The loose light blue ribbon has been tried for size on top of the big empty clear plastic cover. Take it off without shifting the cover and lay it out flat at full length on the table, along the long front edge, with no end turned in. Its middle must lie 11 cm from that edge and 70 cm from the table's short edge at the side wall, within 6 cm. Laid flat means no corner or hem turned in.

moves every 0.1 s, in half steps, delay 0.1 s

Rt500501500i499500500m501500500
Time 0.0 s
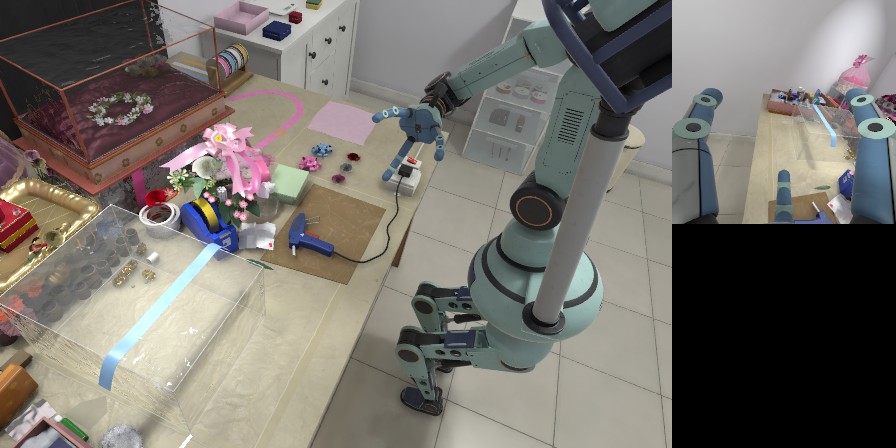C546 R546630438450507414418529550142t500418647i571541647m429541647e625568448

R494504499501498498500t500512500i490494500m510494500
R483508497500496496500
R468512495501492491500t500510499i491495499m509495499
R456520492501490487500t500507499i497498499m503499499
R442528489502488485500t500505500i496498500m504498500
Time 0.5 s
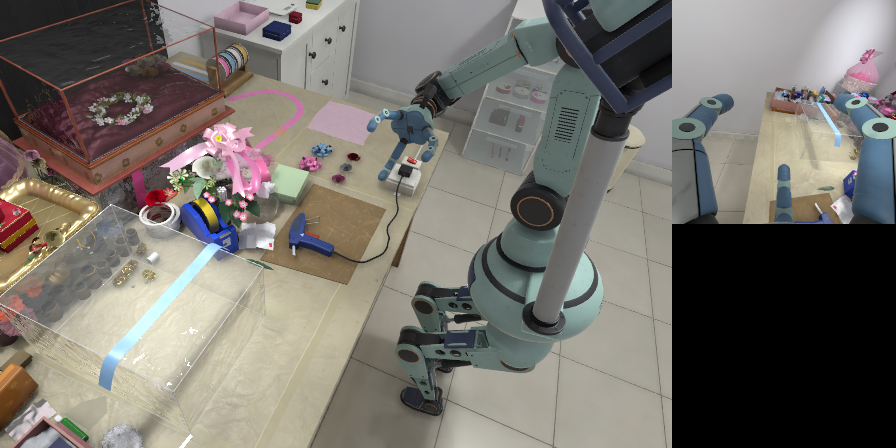C546 R541632437454510412418533546121t500431647i559534647m441534647e622568451

R427532487506488482500t500499501i493496501m507496501
R416538485508488482500t500511502i476486500m524486500
R412540483508492482500t500501501i495497501m505497501
R408542483511494481500t500516499i484491499m516491499
R408540483512498484500t500495498i512507499m488507499
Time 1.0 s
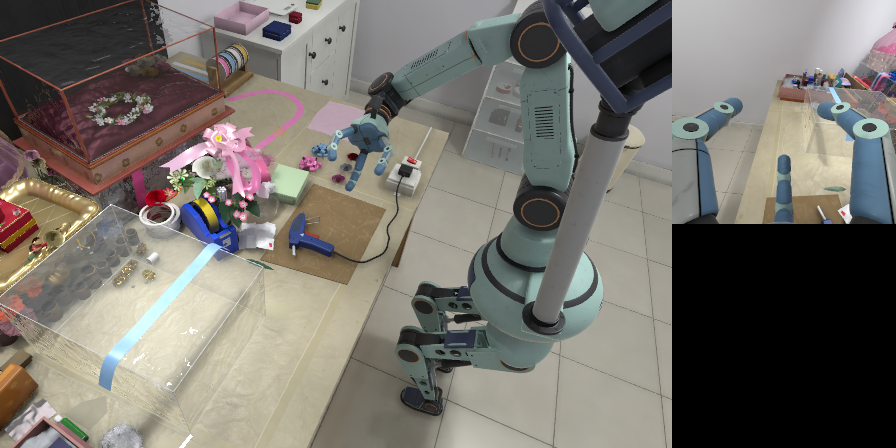C546 R520642433467522408419544539094t500439648i545526648m455526648e604574460

R408542483512500484500i512507499
R408542483511502486500
R408542483512506488500t500497500m494503499
R409542481513508489500
R411542482513510489500
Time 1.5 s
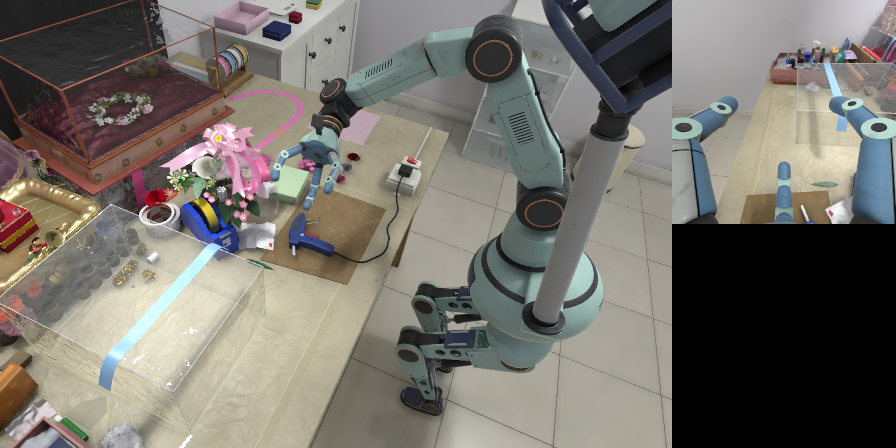C546 R495654428471536411426551544113t500435646i556532647m444532647e586585463

R408542483512510491500
R412540483511512493500
R417538483509514493500
R428534485508514495500
R439528489506512497500
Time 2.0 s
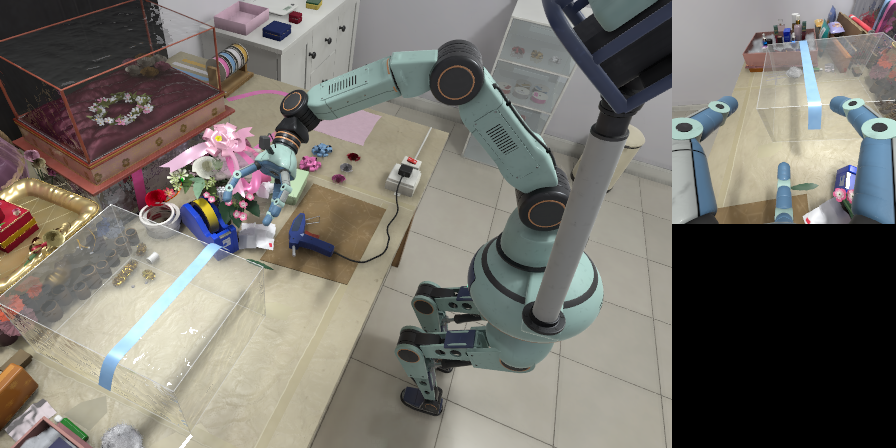C546 R471666424468547418435552555114t500435647i556532647m444532646e570597461

R454520491504508500500
R466516494503506499500
R480508498
R493502500500504500500
hold
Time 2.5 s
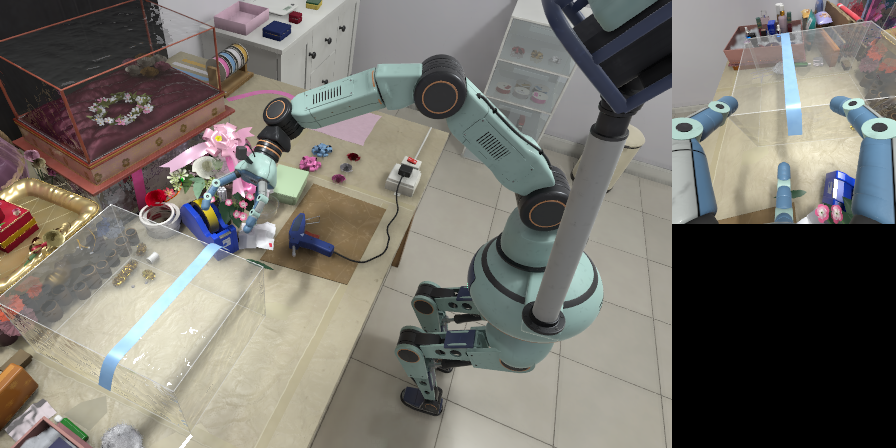C546 R462670422464550421439551560114t500435647i556532647m444532646e563605459

hold
R498502499
R494506494
R487514487
R476524479502500501500
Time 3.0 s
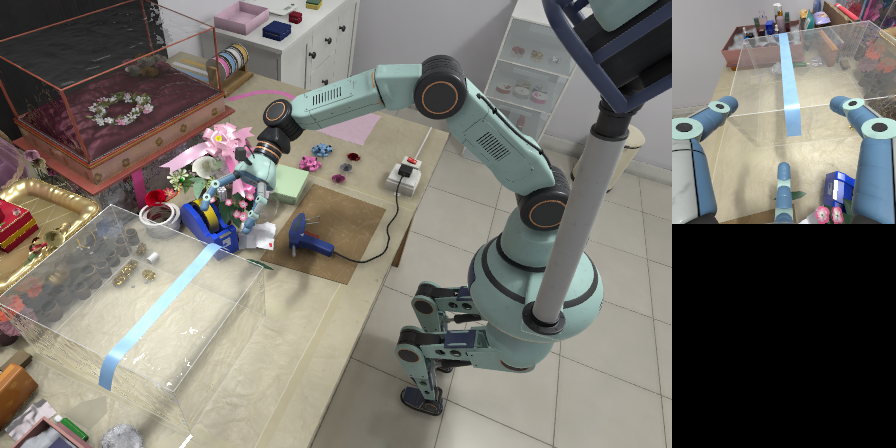C546 R461671421463550421439551561114t500435647i556532647m444532646e563605459

R470530473
R468534472
R469530470499500502500
R472520472
R479508473
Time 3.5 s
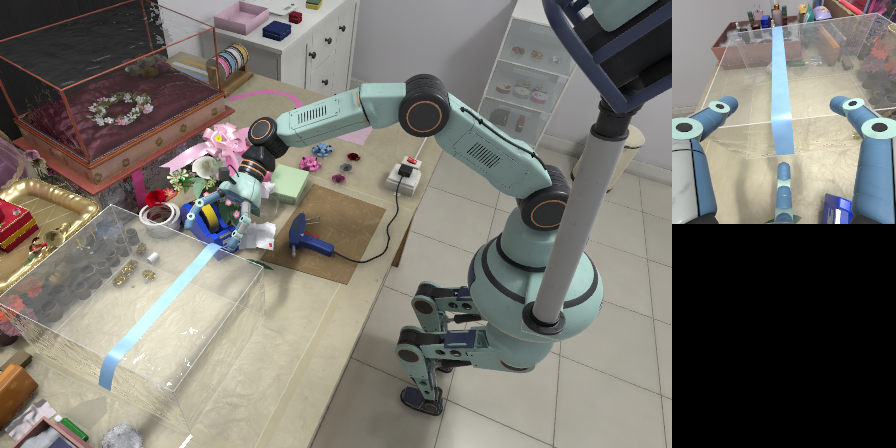C546 R453679414464550421439551561114t500435647i556532647m444532646e557614456

R482498475
R484490479
R492480490
R498470499
R503466506
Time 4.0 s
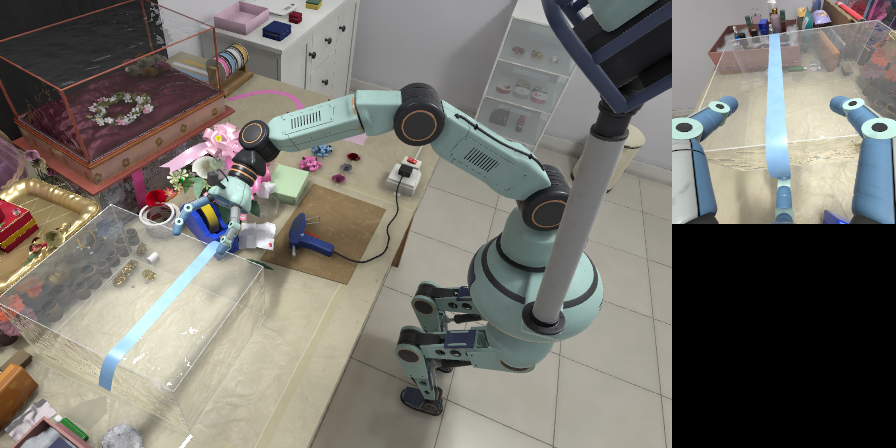C546 R449676409463550422439551561114t500435647i556532647m444532646e554618453

R504466509
R504470509
R505476508
R503488506
R501496503
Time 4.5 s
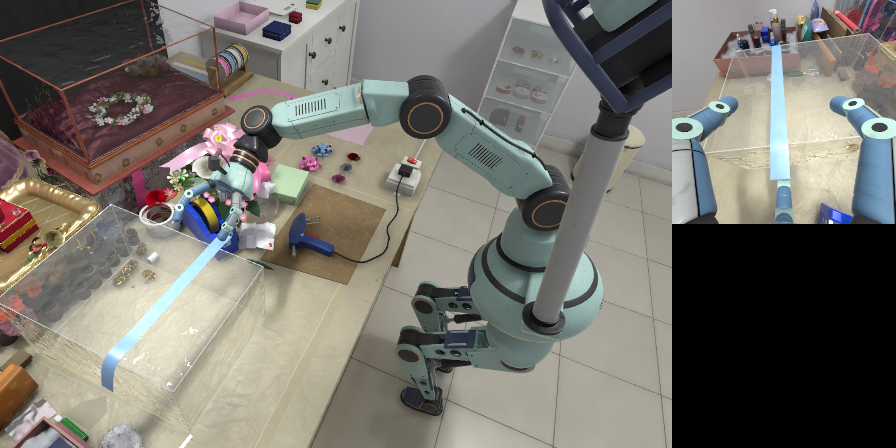C546 R450668411463550422439550561114t500435647i556532647m444532646e557614454

hold
hold
R501502503502500501500t500513500i490494500m511494500
R504504505504500500500
R506506506504500500500t500510500i490494500m511494500
R506506506504498500500t500504500i490494500m510494500
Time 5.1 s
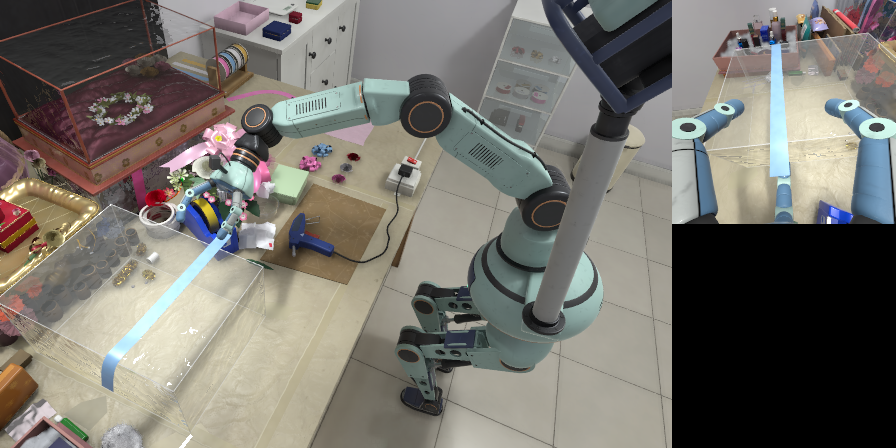C546 R450669412463551422439550562096t500445647i549528647m452528647e557613454

R505506508505498499500t500502500i490494500m510494500
R505506508507498500500t500504500i490494500m510494500
R506506506506498501500t500507500i489494500m510494500
R504506505504498500500t500511500i489494500m510494500
R504506505505498499500t500512500i489494500m510494500
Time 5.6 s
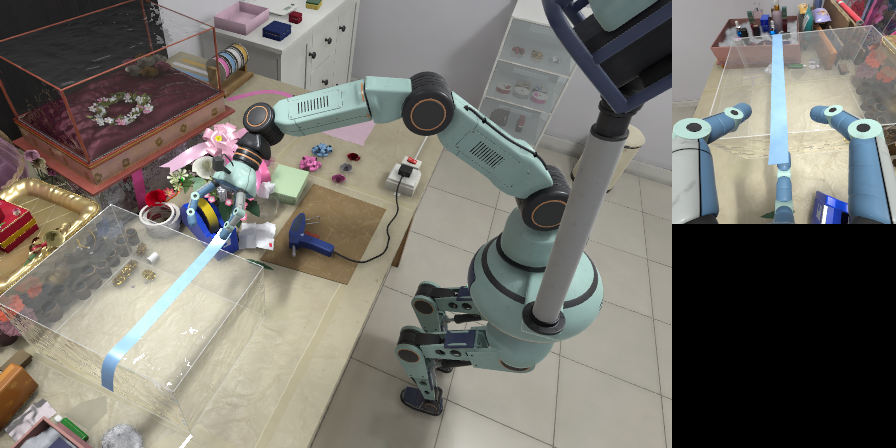C546 R452670414464555424438546563069t500452647i535520647m466520647e558612455

R504508505507498500500t500512500i489494500m510494500
R505506503t500513500i489493500m510494500
R505504503504500500500t500513500i489493500m511494500
R502504504t500513500i489494500m511494500
Rt500513500i494497500m505497500
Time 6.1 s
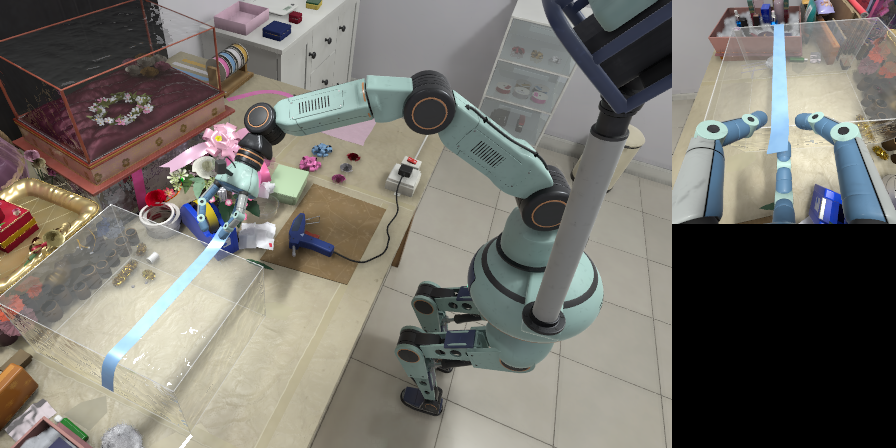C546 R453672415465558427437543564032t500472647i519510647m481511647e558611455

Rt500512499i495498499m505497499
Rt500508497i488493494m511493495
Rt500505500i495497500m505497500
R500498500506498497500t500503501i497498501m503498501
R498498499512498495500i498499501m502500501
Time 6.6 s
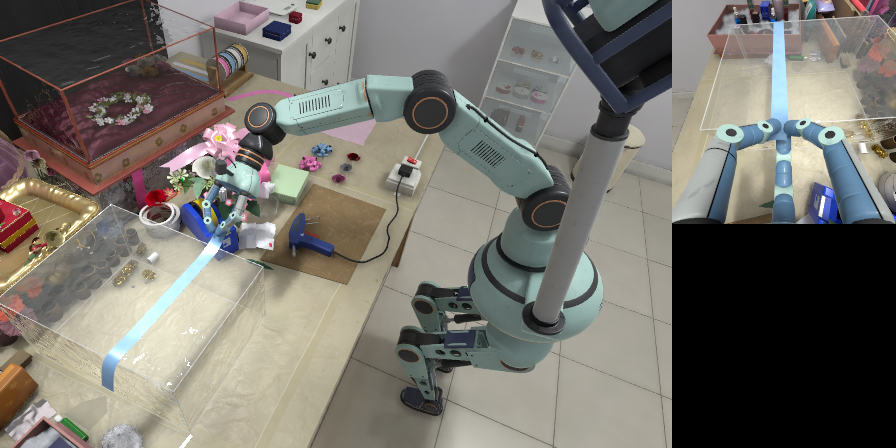C546 R453673415465559427437543565004t500488645i507504645m492504645e558611455

R499500497515498495500t500505500i496498500m504498500
R501498498517498494500t500505500i495497500m505498500
R501496498518500492500t500505500i494497500m506498500
R499492497518500492500t500507499i493496498m507496498
R499486497518498492500t500508499m505498498
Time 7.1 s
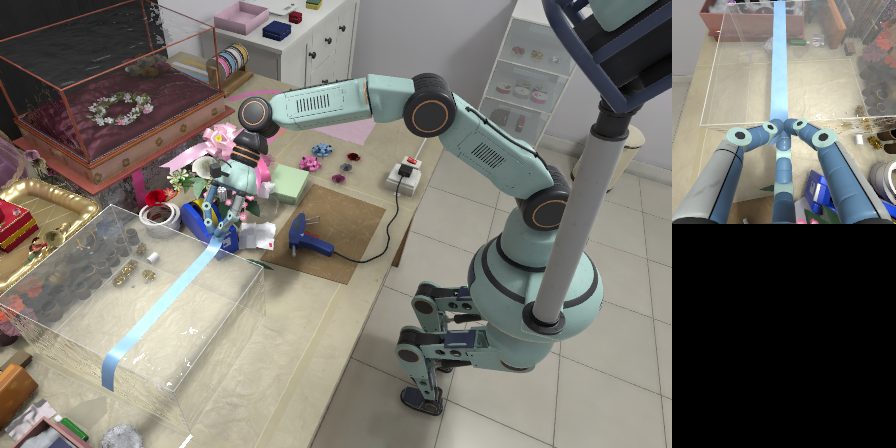C546 R453672415470570436438537569001t500492648i507504649m492504649e558612452

R501480494520498493500t500505497i492496496m508496496
R504474493520498493500t500510495i486492492m514491492
R504472493517498494500t500513492i481489488m519487488
R502484497t500515492i480489487m521487487
R498496499504500498500
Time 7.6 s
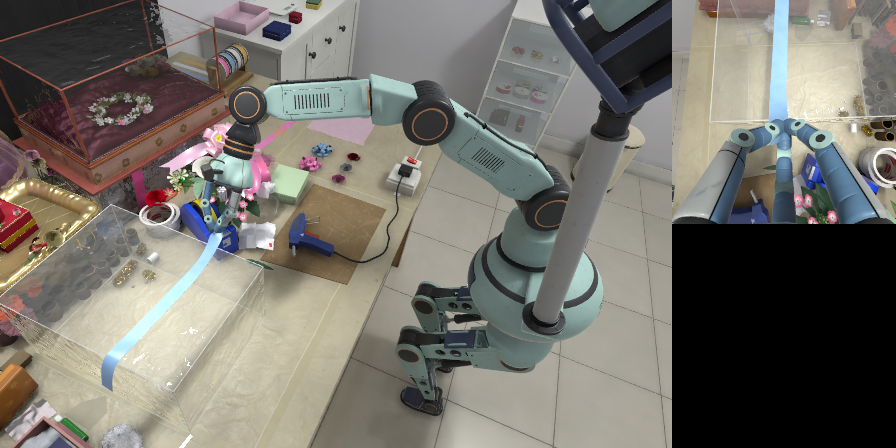C546 R454667414476582449439528574000t500493648i506502649m492505649e556614447

R500500500501500498500
hold
hold
hold
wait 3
R500494500
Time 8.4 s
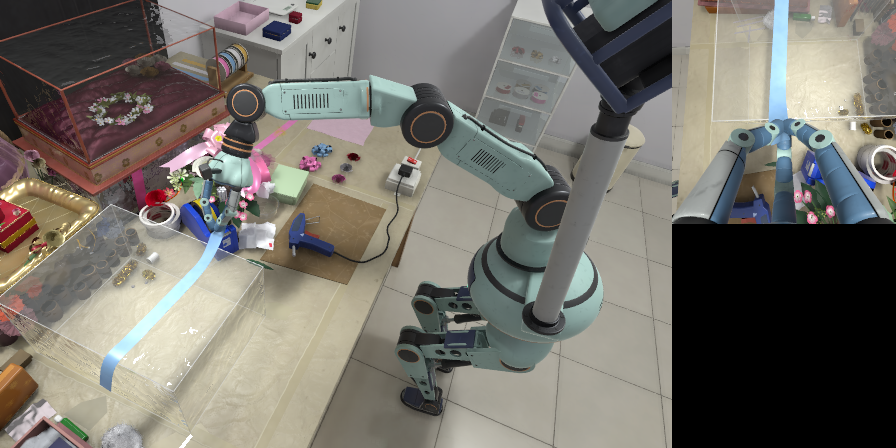C546 R454666414476583450439528574000t500493648i506502649m492505650e556614447

R500482500e500484500
R500470500e500470500
R498458499e500460500
R498452499e500458500
R500444500e500456500
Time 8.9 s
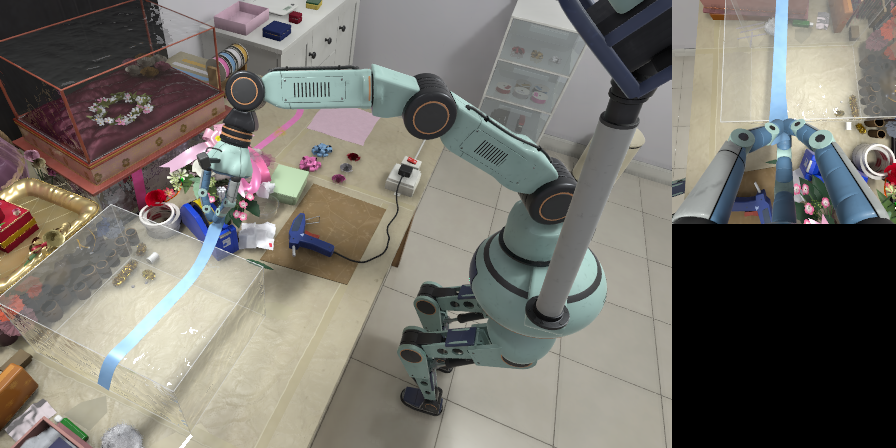C546 R454658414476583450439528574000t500493648i506502649m492505650e556609446

R499450502e500456500
R499454502e499454502
R497456501e500450500
R498452499e502446501
R500452500e502442501
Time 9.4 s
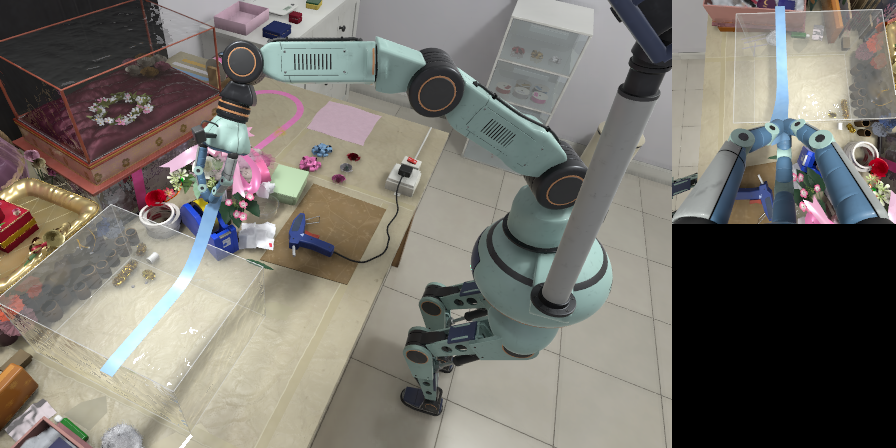C546 R454645414476583450439528574000t500493648i506502649m492505650e555596447

R499452502e502438501
R499456502e501438503
R497456501e501434503
R498458499e501432503
R500462500e501426503
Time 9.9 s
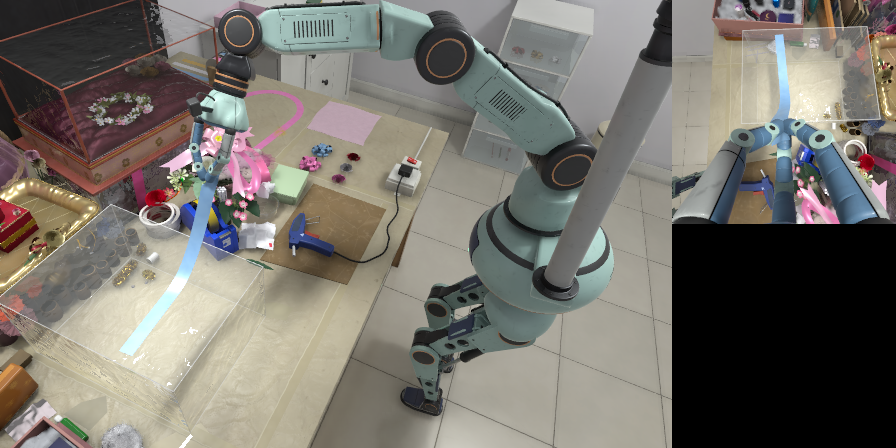C546 R453632414476583450439528574000t500493648i506502649m492505650e555580447

R502476501e501430503
R503492499e499456502
R504504498
R506504497
hold
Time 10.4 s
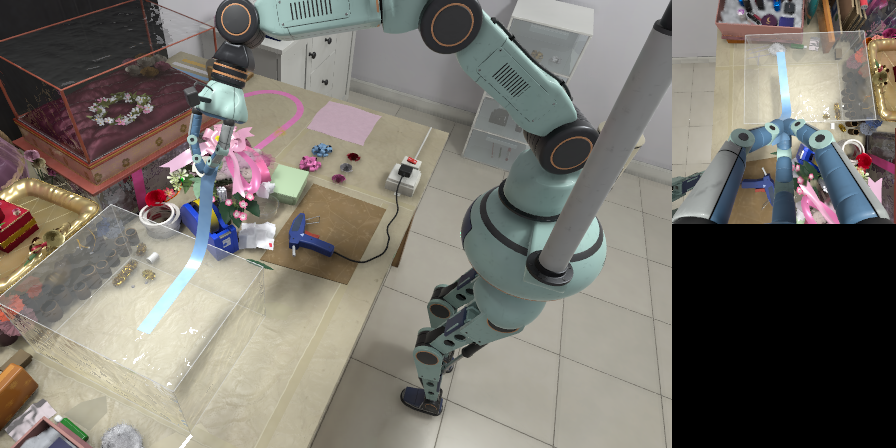C546 R454629414477583449439528574000t500493648i506502649m492505650e555566447

hold
hold
hold
hold
hold
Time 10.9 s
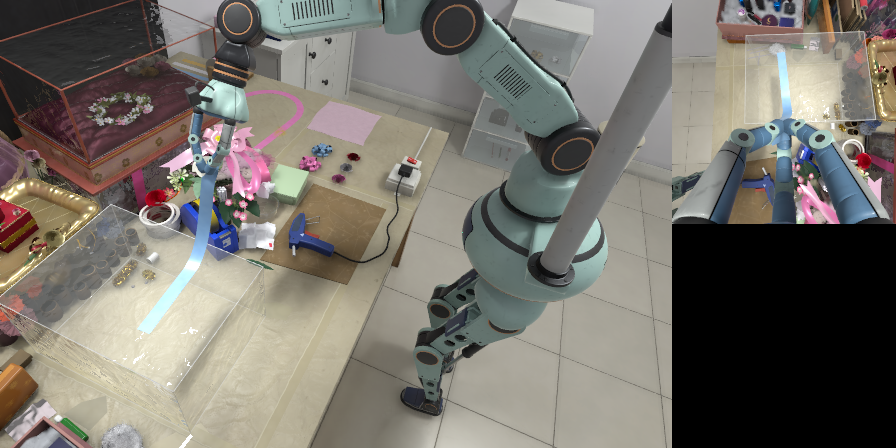C546 R454628414477583450439528574000t500493648i506502649m492505650e555566447

hold
hold
hold
hold
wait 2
R499496497496500502500
